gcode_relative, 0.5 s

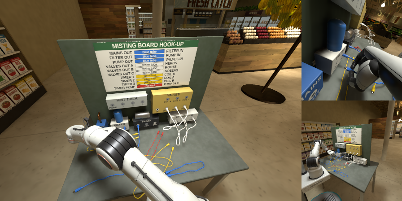R 539 455 855, 36 -8 -93, 23 -96 17, 0, tips 25 51 155, 26 79 157, 9 64 89, -14 62 80, -31 60 72. Base. Camera 29 163 1584, 80 3 -59, 4 -100 0

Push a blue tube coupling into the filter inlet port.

G91 G1 X4.9 Y-1.0 Z-0.4 A-0.4 B0.1 C-0.6 S0.0
M100 (thumb) -1.8 -9.5 6.0
M100 (index) -2.7 7.9 6.6
M100 (ring) -0.3 0.4 -1.4
